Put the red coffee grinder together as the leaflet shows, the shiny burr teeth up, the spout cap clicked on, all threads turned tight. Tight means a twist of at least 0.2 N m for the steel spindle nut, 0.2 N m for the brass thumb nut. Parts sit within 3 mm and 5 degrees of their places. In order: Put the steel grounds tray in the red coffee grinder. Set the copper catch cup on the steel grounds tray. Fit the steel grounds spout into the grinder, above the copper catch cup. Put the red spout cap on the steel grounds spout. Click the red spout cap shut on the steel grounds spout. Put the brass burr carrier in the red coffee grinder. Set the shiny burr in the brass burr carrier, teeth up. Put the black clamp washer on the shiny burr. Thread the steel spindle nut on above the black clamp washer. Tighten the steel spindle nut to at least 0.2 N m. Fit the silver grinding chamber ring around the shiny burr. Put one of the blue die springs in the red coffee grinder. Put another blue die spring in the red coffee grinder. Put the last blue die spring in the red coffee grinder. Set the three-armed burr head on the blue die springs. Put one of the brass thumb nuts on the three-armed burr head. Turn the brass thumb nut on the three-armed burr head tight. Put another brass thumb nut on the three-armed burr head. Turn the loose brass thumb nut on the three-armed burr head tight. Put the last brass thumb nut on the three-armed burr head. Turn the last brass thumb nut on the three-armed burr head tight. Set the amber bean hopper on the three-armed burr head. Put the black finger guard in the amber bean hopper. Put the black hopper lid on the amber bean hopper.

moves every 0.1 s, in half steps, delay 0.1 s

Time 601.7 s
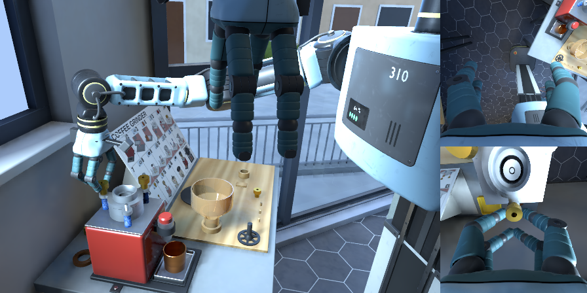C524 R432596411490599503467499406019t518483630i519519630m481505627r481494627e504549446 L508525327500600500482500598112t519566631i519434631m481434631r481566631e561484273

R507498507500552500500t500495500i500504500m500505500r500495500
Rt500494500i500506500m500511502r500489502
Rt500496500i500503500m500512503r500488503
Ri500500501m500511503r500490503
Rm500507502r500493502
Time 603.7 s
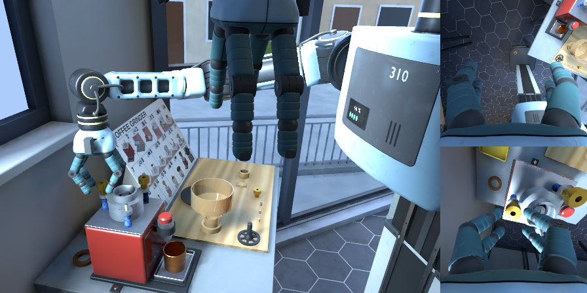C524 R437595405502600490598500520031t518476631i519523631m481523631r481477631e503543447 L508525327500600500482500598112t519566631i519434631m481434631r481566631e561484273

R519498515500348500500e496492489
R516498519500348500500
R510498520500350500500
R507498523500350498500
R500498522500348500500
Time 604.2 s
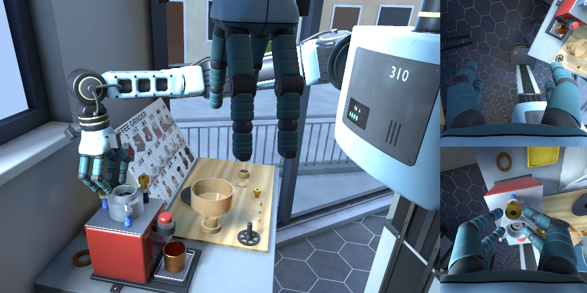C524 R440594408510600498526500597031t518476631i519523631m481523631r481477631e502542447 L508525327500600500482500598112t519566631i519434631m481434631r481566631e561483273

R496500521500348500500
R494502520500348500500
R489502518500348500500t500504500i500494499m500495500r500504500
R487504515500348500500
R488504511500376500500t500504501i500494500m500495500r500505500
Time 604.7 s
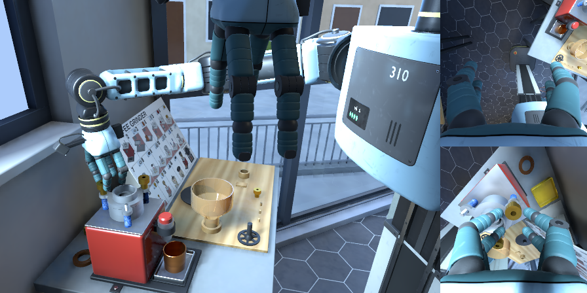C524 R439595412507599508425500566029t518477631i519522631m481523631r481477631e502539447 L508525327500600500482500598112t519566631i519434631m481434631r481566631e561483273

R493502505500422500500t500504500i500498500m500495500r500504500
Rt500499500i500501500r500504500
Rt500506498i500489496m500491497r500509497
Rt500518492i500471486m500475487r500525487
Rt500526486i500460475m500465476r500535477
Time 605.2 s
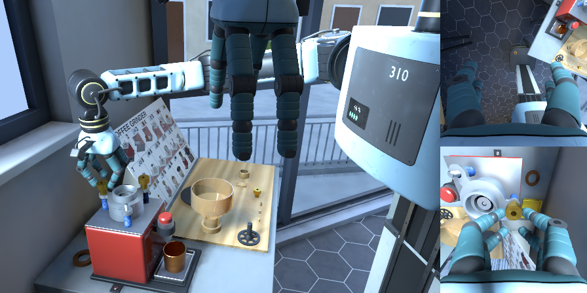C524 R437596414502599510401500516024t518480631i519520631m481516631r481483631e502538448 L508525327500600500482500598112t519566631i519434631m481434631r481566631e561484273

R504498499500508500500t500523489i500464479m500475484r500524485
R509496494500550500500t501523488i500462476m500477484r500523485
R517496491500596500500t501525487i500459473m500474481r500526482
R520496486500632500500
R517496482500646500500i500461474m500475482
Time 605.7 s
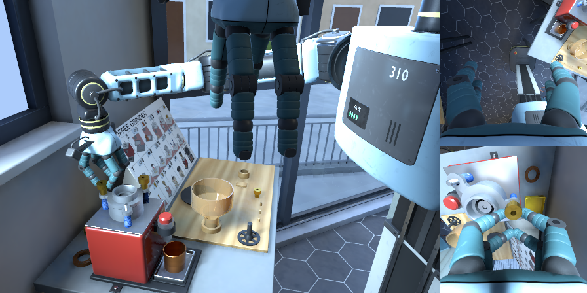C524 R437596414503599510405500530017t518484629i519517630m481505626r481495626e502538447 L508525327500600500483500598112t519566631i519434631m481434631r481566631e561483273

R514496477500652500500r500525483e501514485
R508496476500652502500
R504498477500654502500t500524488i500462476m500476483r500524484
R497498476500654502500
R492496479498654500500
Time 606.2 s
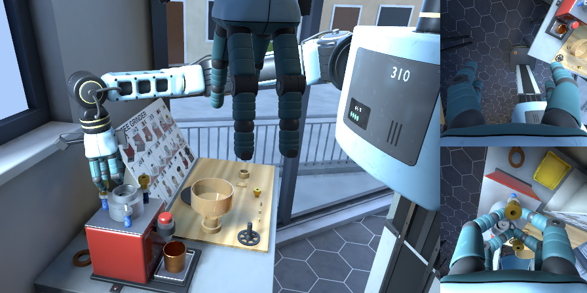C524 R441596409511599502489499599017t518483629i519516630m481505626r481495626e502541446 L509525327500600500482500598112t519566631i519434631m481434631r481566631e561484273

R488496482498652500500
R483496487498652502500
R480498490500652502500
R479496496500654502500i500463476m500477484r500523484
R478496500500654500500
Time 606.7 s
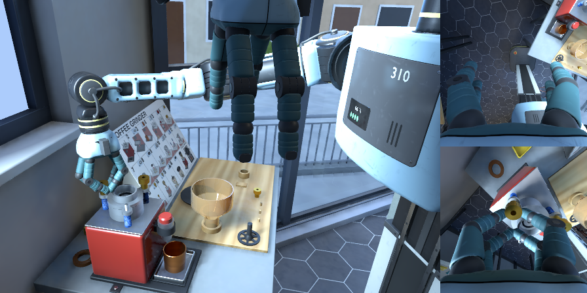C524 R439596404506599492583499555017t518484629i519517630m481505626r481495626e503543446 L508525326500600500482500598112t519566631i519434631m481434631r481566631e561484273

R479496508500654500500e504514499
R480496512500652500500
R485496517500652502500
R488496521500652502500
R492496524500654502500
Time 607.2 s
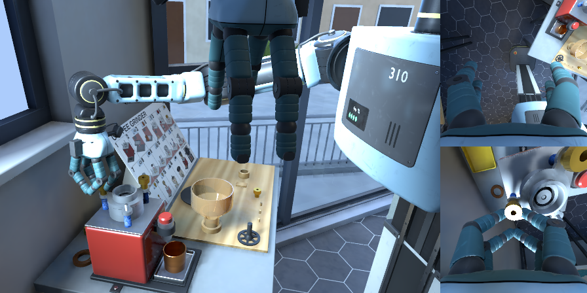C524 R433596404496599491587499450017t518484629i519517630m481505626r481495626e504546447 L508525326500600500482500598112t519566631i519434631m481434631r481566631e561484273

R497496525500654500500
R503496526500654500500
R507496527500654498500
R515496524500654498500
R518496521502646498500
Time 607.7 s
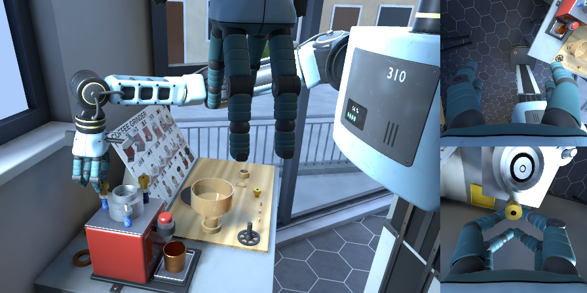C524 R430596409489599500495499400016t517484629i519516630m481505626r481495626e504548447 L508525327500600500483500598112t519566631i519434631m481434631r481566631e561484273

R519496513502604500500
R517496505502558500500t502522489i499463477r500522485
hold
Rt502518491i500467480m500479487r500521487
Rt502516492i500469482m500481488r500519488
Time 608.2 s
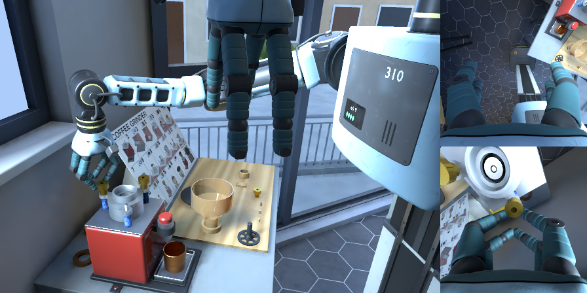C524 R431596414492599507433500426011t517487628i519515630m481505626r481495626e504548446 L507525328500600500483500598112t519566631i519434631m481434631r481566631e561484273

Rt502515493i500471483m500482489r500517490
Rt501508497i500484493m500491495r500509495
Rt500501500i500499500m500499500r500501500
Rt500498500i500502500m500502500r500498500
Rt500497500i500503500m500504500r500496500
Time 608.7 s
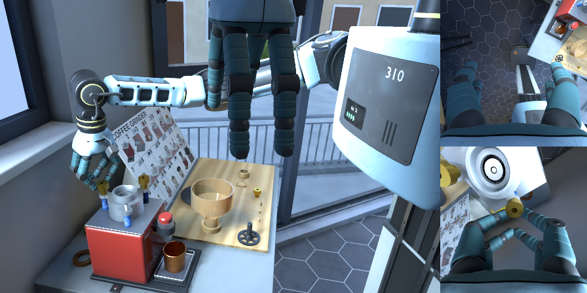C524 R431596413492599507433500426016t517485629i519518631m481506627r481493627e504548446 L508525327500600500482500598112t519566631i519434631m481434631r481566631e562484272

Rt501494500i500503499m500509501r500491501
Rt501493501i500503499m500512503r500489503
Rt501492501i500503500m500511503r500489503
Rt501497501m500509503r500492503
R500498500500476500500i500501501r500494502
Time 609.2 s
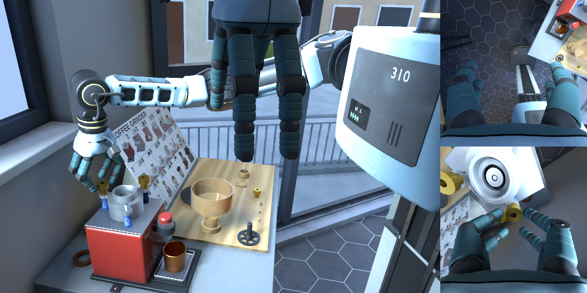C524 R433596412492599507433500426030t518477630i519523630m481517629r481483629e504548445 L509525326500600500482500598112t519566631i519434631m481434631r481566631e561484273

R498494492500432500500
R497492486500390500500m500502501e500498502
R498494482500368500500
R500500482500362500500m500501500
R502502481500360500500
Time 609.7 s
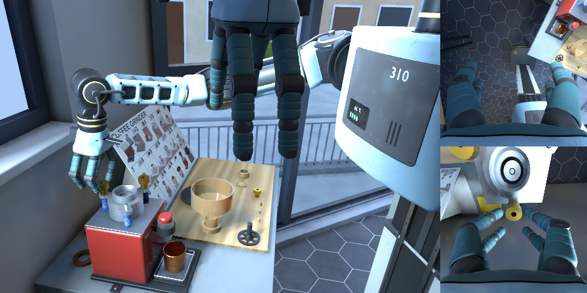C524 R432595409490599501488500401032t518476631i519524631m481523631r481477631e504548446 L508525327500600500482500598112t519566631i519434631m481434631r481566631e561484273

R505502485498384500500t500504500i500495500m500495500r500504500
R504500491498428500500
R505500495500468500500t500504500i500495500m500495500r500504500
Rt500504500i500494500m500495500r500504500
Rt500504501i500499500r500504501
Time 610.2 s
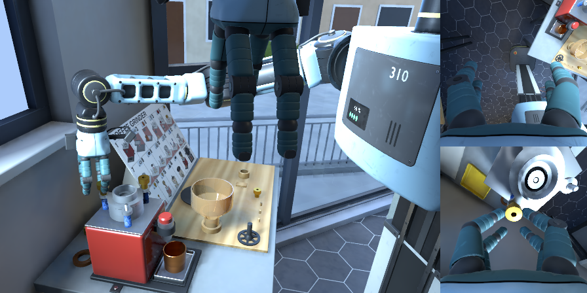C524 R432596407491599495548500412024t518480631i519520632m481518631r481481631e504547447 L508525327500600500482500598112t519566631i519434631m481434631r481566631e561484273

Rt500506498i500490496m500491497r500508497
Rt500517492i500472486m500475487r500525488
Rt500526485i500459474m500464475r500536476
R501498504500524502500t500524488i500462477m500474482r500526483
R500496510500568502500t500524488i500461477m500476484r500524484
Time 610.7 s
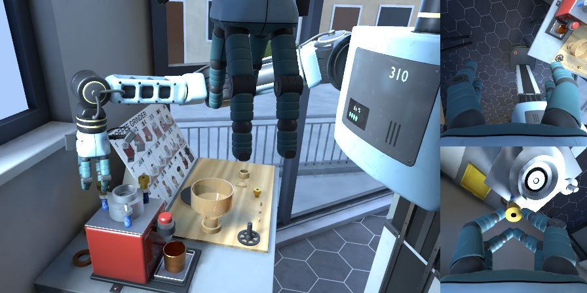C524 R432596407491600495548500412019t519483630i519518631m481504626r481494626e504547447 L508525327500600500482500598112t519566631i519434631m481434631r481566631e561484273

R499496516500608500500t500524488i500461476
R502498520500632500500
R506498521500640500500
R510498520500642500500t501524489i500463478
R510498518500618502500
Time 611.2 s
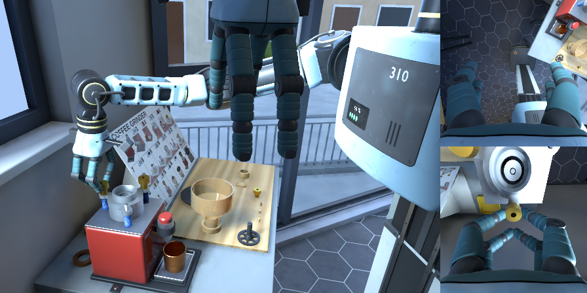C524 R432596410490600503470500405018t517483630i519517631m481504626r481494626e504548446 L508525327500600500482500598112t519566631i519434631m481434631r481566631e561484273

R507498513500576500500
Rt501523489i500464479m500478486r500523486
R496498509500512500500t501521490i500466480m500480487r500521487
Rt501520491i500468482m500481488r500519488
Rt501519492i500470484m500482490r500518490
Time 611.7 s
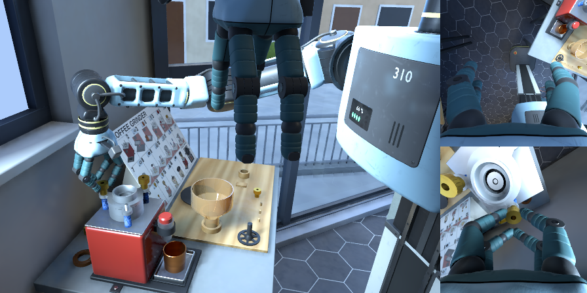C524 R434596411493600507434500425016t518484630i519516631m481504626r481494627e504549445 L509525326500600500482500598112t519566631i519434631m481434631r481566631e561484273

R496498509t500514494i500477489m500487493r500513493
Rt500505498i500491497m500495498r500505498
Rt500499500i500501500m500501500r500499500
Rt500497500i500503500m500503500r500497500
Rt500496500i500504500m500505500r500496500
Rt500494500i500504499m500512502r500489502
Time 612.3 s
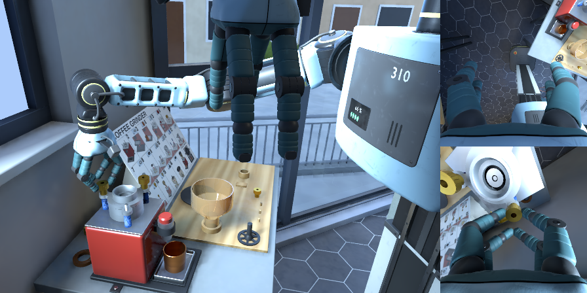C524 R433595412493599507433500426021t518482630i519519631m481506627r481492628e504548445 L508525326500600500483500598112t519566631i519434631m481434631r481566631e561484273

Rt500496501m500513503r500488503
R504498499t500499501i500502500m500511503r500489503
Rm500507502
Rm500504501r500496501
Rm500503501
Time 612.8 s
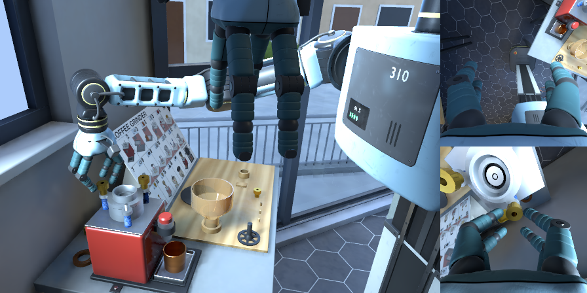C524 R433596412492599507433500426031t518477631i519524631m481520630r481479631e504548445 L508525327500600500482500598112t519566631i519434631m481434631r481566631e561484273

Rt500499500
hold
Rr500499500
hold
R507484503500496500500t500497500i500503500m500503500r500496500
R510460508500488500500
R526450529500466500500m500503500
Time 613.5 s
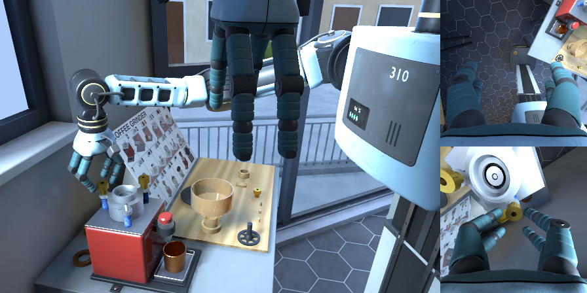C524 R433596412493599507433500426032t518476631i519524631m481523631r481477631e504548445 L508525327500600500482500598112t519566631i519434631m481434631r481566631e561484273

R551460561500436500500
R575486589500410500500
R590508605500396500500e572524637
R599520607500390498500e585516634
R604526602502388498500
